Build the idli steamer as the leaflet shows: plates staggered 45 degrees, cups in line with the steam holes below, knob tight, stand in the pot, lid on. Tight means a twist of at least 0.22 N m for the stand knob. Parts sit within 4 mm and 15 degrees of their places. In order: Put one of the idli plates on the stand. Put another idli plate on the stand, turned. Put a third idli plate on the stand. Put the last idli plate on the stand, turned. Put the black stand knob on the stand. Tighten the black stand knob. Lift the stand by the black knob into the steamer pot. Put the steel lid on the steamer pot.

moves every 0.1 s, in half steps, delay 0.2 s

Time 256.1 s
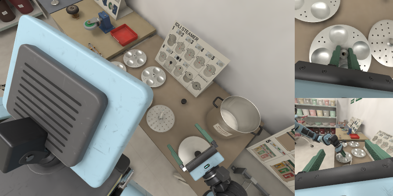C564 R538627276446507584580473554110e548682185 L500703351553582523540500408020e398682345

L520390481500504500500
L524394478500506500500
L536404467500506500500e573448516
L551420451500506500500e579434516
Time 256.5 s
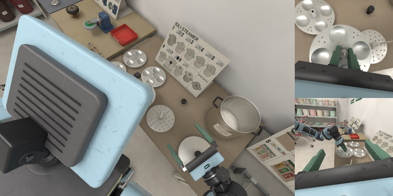C564 R539627276446507584580473554110e548682185 L504680347554582521537500407020e410673350

L567448437500506500500e582444500
L577474429500508500500
L582494424500508500500
L578504427500506500500
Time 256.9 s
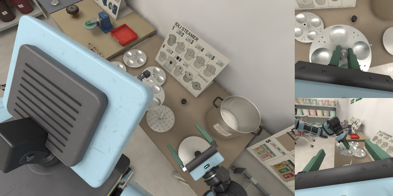C564 R539627276446507584580473554110e549682185 L518668334554582518532500405020e428662350

L563506440500504500500
L545504458501504498500
L524502478
hold
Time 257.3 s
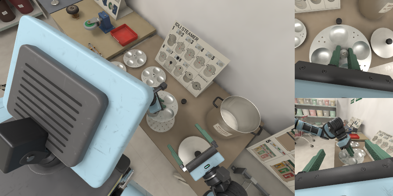C564 R539627276446507584580473554110e549682185 L533669321555582516528500404020e441659342

hold
hold
L502510496
L504522493
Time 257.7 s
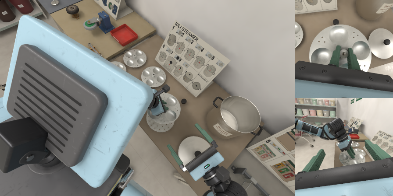C564 R539627276446507584580473554110e549682185 L533669321555582516528500404020e442659341

L503526495
L501526498
L499532502
L499542502
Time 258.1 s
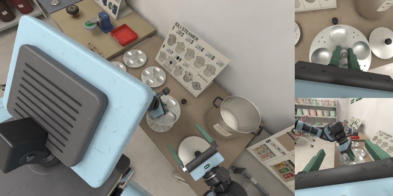C564 R539627276446507584580473554110e549682185 L534674319555582516528500404020e441662340

L500562500
L501580498
L500586500
L500582500498500499500
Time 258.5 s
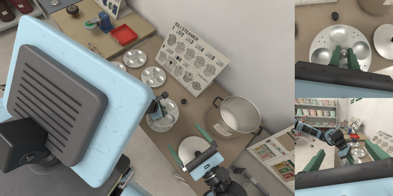C564 R539627276446507584580473554110e549682185 L534687320555582516528500404020e437668339

L500566500
L498548499
L500530500
L500518500500500500522
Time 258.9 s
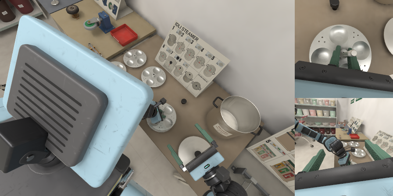C564 R539627276446507584580473554110e549682185 L534702320555582516528500404020e433674337

hold
hold
hold
hold
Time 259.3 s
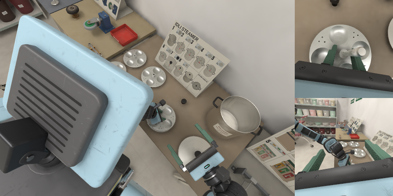C564 R539627276446507584580473554110e549682185 L534704320555582516528500404042e433675336

hold
L480484495500500500505
L458466491500500500510
L438454499500496500500
L427454513500492500500
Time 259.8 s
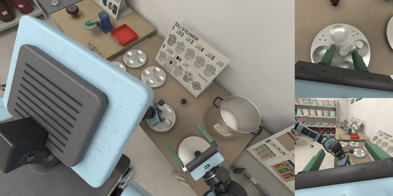C564 R539627276446507584580473554110e549682185 L530701318555582516528500404052e431675338

L423470543499484502500
L427488571499478502500
L432496585499476502500
L431498586499476502500
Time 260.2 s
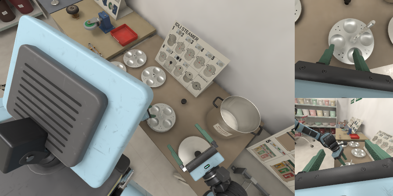C564 R539627276446507584580473554110e549682185 L514694327553582522538499408052e419676345

L432498585500476500500
L432498585502474501500
L432496585502474501500
L432498585500474500500
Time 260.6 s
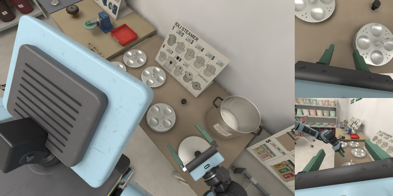C564 R539627276446507584580473554110e549682185 L498693345548582531555500416052e404675350

L433498583499476502500
L433498583499476502500
L431498582500476500500
L431500582500476500500
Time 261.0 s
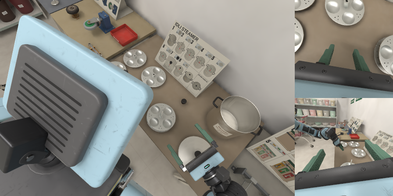C564 R539627276446507584580473554110e549682185 L483692363541582539569499428052e389673353

L431504582500478500500
L433510583500480500500
L433516583502480501500
L434520581502482501500
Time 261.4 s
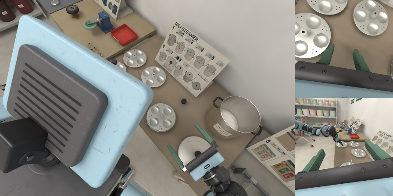C564 R539627276446507584580473554110e549682185 L468693381535582545580499440052e375669354

L435528577500486500500
L440530573500488500500
L451526559500490500500
L466516541500492500500
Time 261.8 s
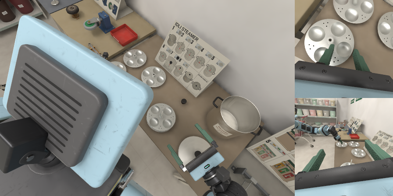C564 R538627276446507584580473554110e549682185 L453699398529582549587500450052e364667352

L481510520
hold
hold
hold
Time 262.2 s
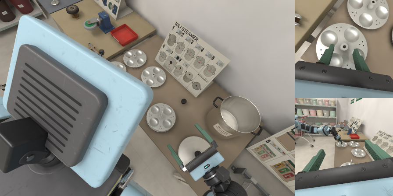C564 R539627276446507584580473554110e549682185 L448701403527582550588500453052e361666351

L511512514502500501491
L518524527502500501482
L517534524
L509534513
L503524504
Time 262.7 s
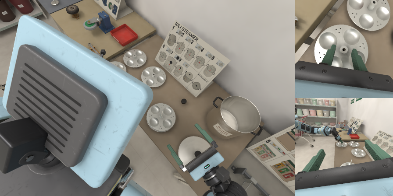C564 R539627276446507584580473554110e549682185 L450705407527582551588500453034e365668352

hold
hold
L500500500500500500479
L500500500
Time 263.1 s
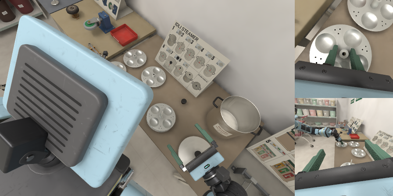C564 R538627276446507584580473554110e549682185 L451709408527582551588500453034e365669351

hold
hold
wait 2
L509476491500502500490
L519452480500506500500
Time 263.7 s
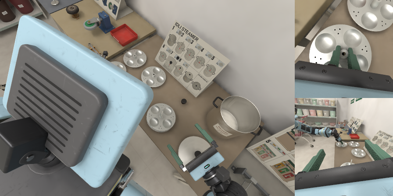C564 R539627276446507584580473554110e549682185 L451709408527582551588500453020e365669351

L538440459500514500500
L555444438500520500500
L565444431500520500500
L565446431500520500500e545492518
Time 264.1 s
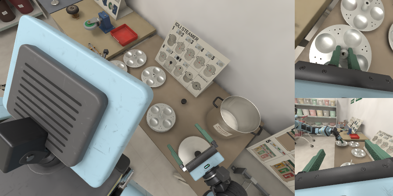C564 R538627276446507584580473554110e549682185 L457699401530582549585500447020e369667353

L566446430500522500500
L564444429500522500500
L564444429500522500500
L563446431500522500500
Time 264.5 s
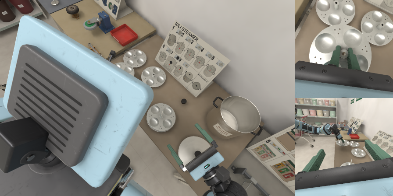C564 R539627276446507584580473554110e549682185 L472687386538582544575500434020e380666357

L566446430498522499500
L566448430498520499500
L566454428500520500500
L568462424500522500500
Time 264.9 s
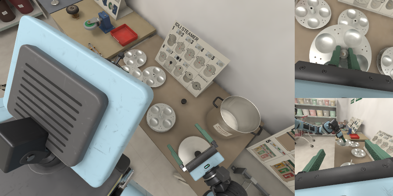C564 R538627276446507584580473554110e549682185 L486675371544582536563500423020e396663359

L570472421500522500500
L571482419500520500500
L573492420500518500500
L573500420500518500500
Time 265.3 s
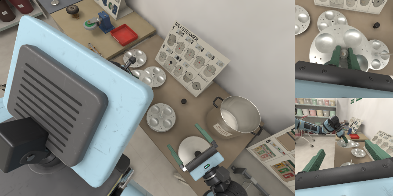C564 R538627276446507584580473554110e549682185 L502668354549582529550500414020e413660357

L574504418501518498500
L574504418499518497500
L572504422498518499500
L568504424500516500500
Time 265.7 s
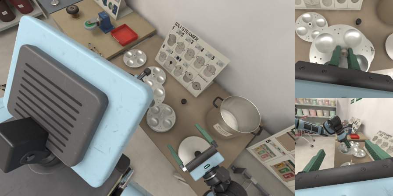C564 R539627276446507584580473554110e549682185 L518668337553582522538500408020e429659351

L553504437500514500500
L538502454501510498500
L520502477
L505500494498502499500
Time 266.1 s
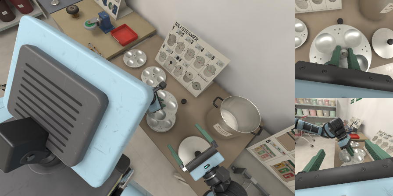C564 R539627276446507584580473554110e549682185 L532669322555582516528500404020e441657344

hold
L499500502500500500500
L500502500
L502510496
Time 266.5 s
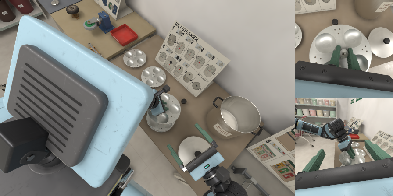C564 R539627276446507584580473554110e549682185 L534669320555582515526500403020e441657343

L502520496
L501526498
L500528500
L500538500
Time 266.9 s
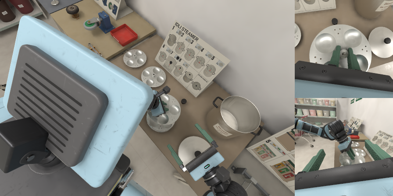C564 R539627276446507584580473554110e549682185 L534672320555582515526500403020e441659343

L500552500
L500570500
L500580500
L500570500
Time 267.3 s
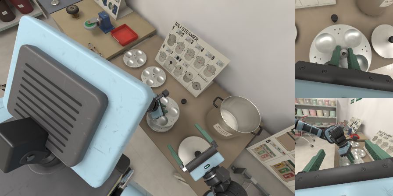C564 R539627276446507584580473554110e549682185 L534682320555582515526500403020e438664342

L500552500
L500532500
L500518500500500500522
L500508500
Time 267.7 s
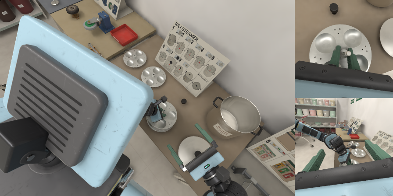C564 R539627276446507584580473554110e549682185 L534696320555582515526500403020e435670340

hold
hold
hold
hold
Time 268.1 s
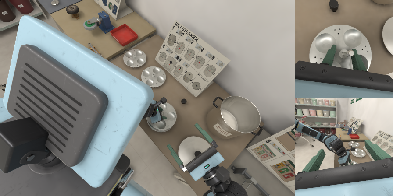C564 R539627276446507584580473554110e549682185 L534698320555582515526500403042e435670340

L474484494500500500504
L447468490500498500510
L426458493
L422456504500496500500
L450472547499490502500
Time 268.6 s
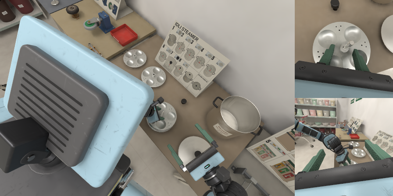C564 R539627276446507584580473554110e549682185 L527693318555582516527500404052e429671343

L485494590499482502500
L503504613499480502500
L505506616500480500500
L506504614500478500500
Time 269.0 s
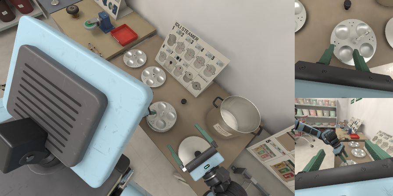C564 R539627276446507584580473554110e549682185 L518688331553582520536500407052e422669349

L506506614500478500500
L507508613501480498500
L507510613503482499500
L505514612502482501500
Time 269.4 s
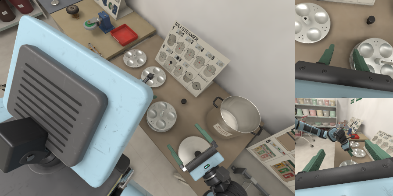C564 R539627276446507584580473554110e549682185 L519690356549582528550500413052e419666352

L506522610500484500500
L508530606500486500500
L507534599501488498500
L505530580501490498500
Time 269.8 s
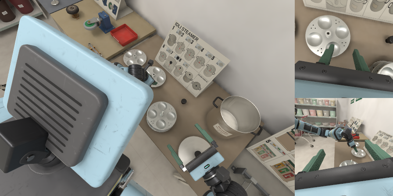C564 R539627276446507584580473554110e549682185 L520694381545582534561500421052e420662354

L503524557502492501500
L505512527
L501506507
hold
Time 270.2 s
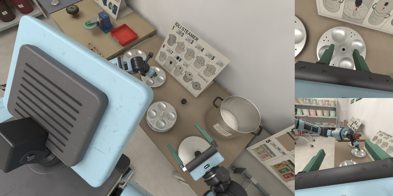C564 R539627276446507584580473554110e549682185 L520700396543582538566500425052e424661353

hold
L508520497499500497491
L515538496499500497482
L514542498
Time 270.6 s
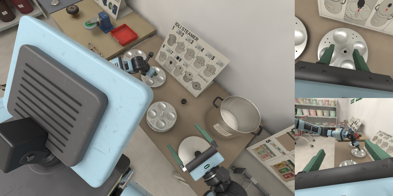C564 R538627276446507584580473554110e549682185 L520700397543582538566500425050e424661352

L511534501
L504522502
hold
hold
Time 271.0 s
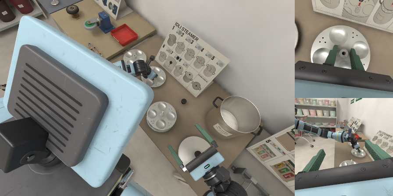C564 R539627276446507584580473554110e549682185 L523709397543582538566500425034e427663350

L500500500500500500479
hold
hold
hold
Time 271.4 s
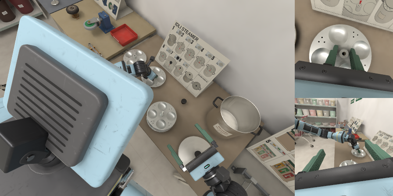C564 R539627276446507584580473554110e549682185 L523709397544582538566500425020e427663350

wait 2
L500474491500502500490
L502448479500504500500
L506432456500508500500
L508430433500514500500
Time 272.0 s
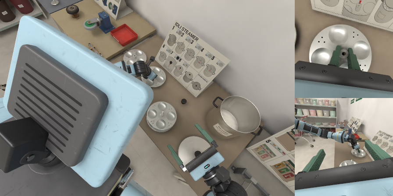C564 R539627276446507584580473554110e549682185 L523705395544582538565500424020e425662351

L508428424500516500500
L507428421500516500500
L509428422500516500500
L510428420500516500500
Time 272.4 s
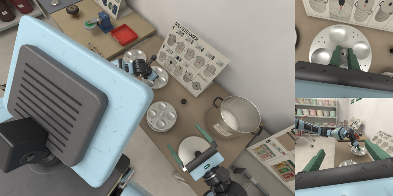C564 R539627276446507584580473554110e549682185 L525690381548581533557500418020e424660353

L510430416499516502500
L511436414499516502500
L511446410500516500500
L512460403500516500500
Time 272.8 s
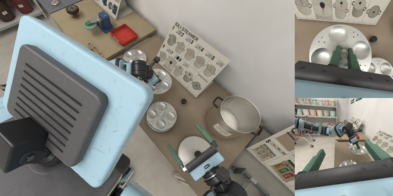C564 R539627276446507584580473554110e549682185 L527675363551582527547500412020e428655354

L513476397500516500500
L513490395500516500500
L513502395500516500500
L511506401498514499500
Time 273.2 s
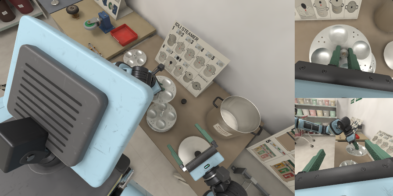C564 R539627276446507584580473554110e549682185 L530667342554581521537500407020e435654350

L508506419500510500500
L506504443500508500500
L503502470
hold
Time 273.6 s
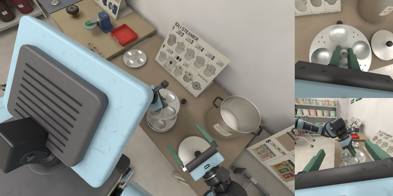C564 R539627276446507584580473554110e549682185 L533669322556581516528500404020e440655345

L500500500
hold
L500502500
L503510499
L505520498
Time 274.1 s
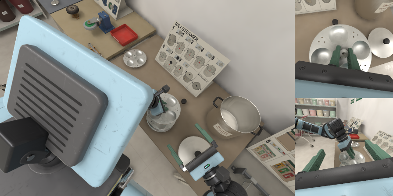C564 R539627276446507584580473554110e549682185 L533669320556581515526500404020e441656344

L504524497
L501524498e495518493
L500526500
L500532500
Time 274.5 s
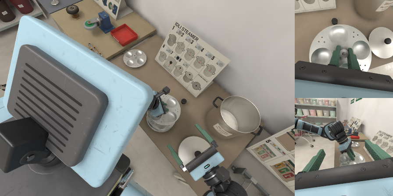C564 R539627276446507584580473554110e549682185 L534673320556582515527500404020e440658343

L500550500
L500560500
L500556500
L500540500
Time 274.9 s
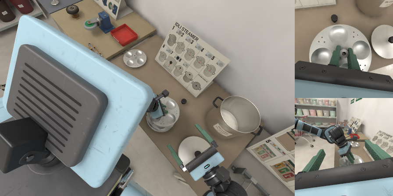C564 R539627276446507584580473554110e549682185 L534682320556582515526500404020e438664342

L500526500
L500516500500500500522
hold
hold
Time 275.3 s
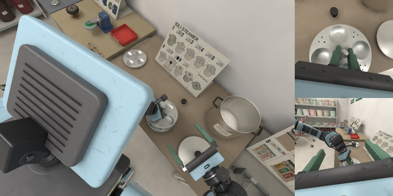C564 R539627276446507584580473554110e549682185 L534690320556581515526500404020e436667341

hold
hold
hold
L477486493500500500504
L452472488500500500510
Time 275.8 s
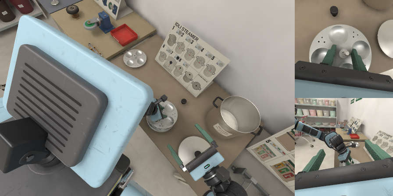C564 R539627276446507584580473554110e549682185 L534691320556582515526500404042e436667341

L430460488
L419458496500496500500
L433474536500484500500
L452494579499474502500
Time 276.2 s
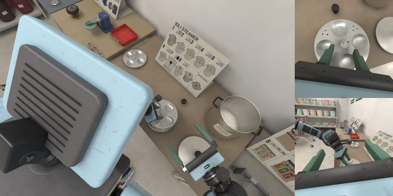C564 R539627276446507584580473554110e549682185 L523684317556581516527500404052e429667346

L468506602499470502500
L472512607499470502500
L474514608500468500500
L475512606500468500500
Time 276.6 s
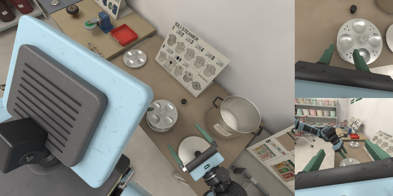C564 R539627276446507584580473554110e549682185 L513683334552582525544500410052e418667352

L475512606500468500500
L474512608500468500500
L472514607500468500500
L472512607500468500500
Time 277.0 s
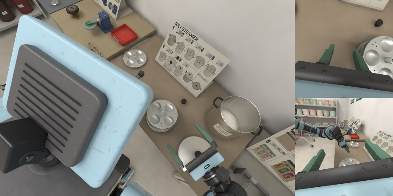C564 R539627276446507584580473554110e549682185 L506686357544582537564499424052e411666355

L473512605500470500500
L475510606502470501500
L474512603502470501500
L474514603500470500500
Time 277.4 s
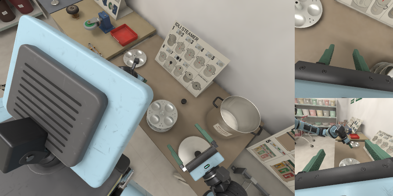C564 R539627276446507584580473554110e549682185 L500688381534582546580499441052e407664357

L474516603500472500500
L474518603500474500500
L475524601500478500500e508476511
L476526599502480501500e512468512
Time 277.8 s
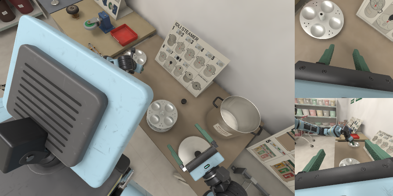C564 R539627276446507584580473554110e549682185 L494692403523582552591500460052e408662358

L474526599502482501500
L477528593500484500500
L484524574501488498500
L491516551501492498500
